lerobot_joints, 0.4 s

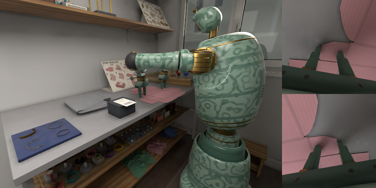R joints 111 38 -112 93 120 -82 76, 561 -194 14, -1 7 -100, 0 -100 -7, 42. L joints 107 28 -105 90 118 -84 85, 560 112 15, 0 -10 -99, 0 -99 10, 40. Torso joints 196. Base. Camera -100 876 338, 63 -71 -30, -75 -66 -2
{"right_j1.pos": 111.2, "right_j2.pos": 37.6, "right_j3.pos": -111.8, "right_j4.pos": 92.7, "right_j5.pos": 120.2, "right_j6.pos": -81.6, "right_j7.pos": 76.0, "right_grip.pos": 38, "left_j1.pos": 106.6, "left_j2.pos": 28.3, "left_j3.pos": -105.2, "left_j4.pos": 90.1, "left_j5.pos": 118.4, "left_j6.pos": -83.5, "left_j7.pos": 84.6, "left_grip.pos": 37, "t1.pos": 196.5, "forward.pos": 0.0, "left.pos": 0.0, "turn_left.pos": 0.0}

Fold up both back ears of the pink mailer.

{"right_j1.pos": 110.0, "right_j2.pos": 31.8, "right_j3.pos": -110.3, "right_j4.pos": 87.8, "right_j5.pos": 121.6, "right_j6.pos": -81.1, "right_j7.pos": 76.2, "right_grip.pos": 36, "left_j1.pos": 106.0, "left_j2.pos": 31.9, "left_j3.pos": -104.1, "left_j4.pos": 88.2, "left_j5.pos": 119.2, "left_j6.pos": -84.4, "left_j7.pos": 79.3, "left_grip.pos": 36, "t1.pos": 196.4, "forward.pos": 0.1, "left.pos": 0.2, "turn_left.pos": 0.0}
